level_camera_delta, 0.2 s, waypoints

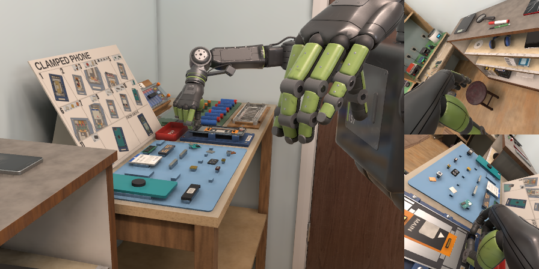R -22 360 1228, 1 100 -1, -33 0 -94, 3, tips 18 34 106, 19 58 108, 7 44 65, -10 42 58, -22 41 52. L 127 111 428, 0 100 -1, 81 1 59, 96, tips 15 12 123, 21 -106 124, 4 -106 125, -13 -107 122, -28 -104 102. Base. Camera 388, 0 29 96, 100 -1 0

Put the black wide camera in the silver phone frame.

R500499500500500500502t500498500i500502500m500500500r500500500l500500500 L500500500 B500500500
